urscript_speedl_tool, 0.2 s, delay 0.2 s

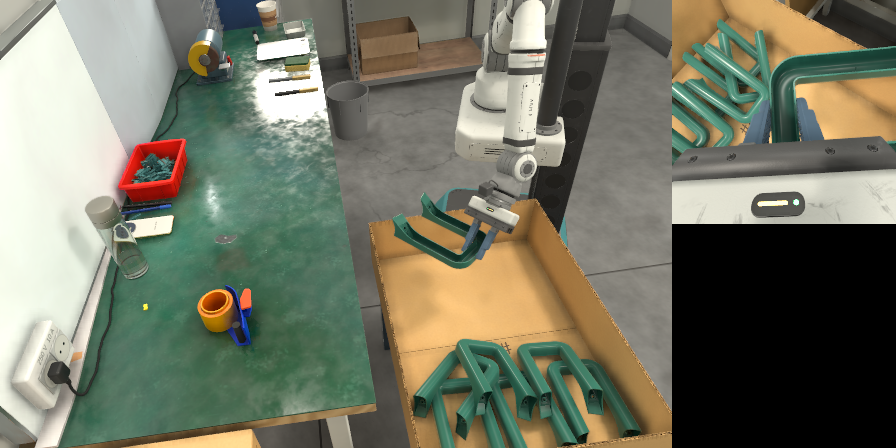R 238 871 825, -48 73 -49, -71 0 70, 28. Camera 1143, -7 67 74, 99 11 0

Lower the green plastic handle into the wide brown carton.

speedl(in_tool([-0.161, -0.011, 0.171, 0.00, 0.00, 0.00]), a=5)
rq_move(202)
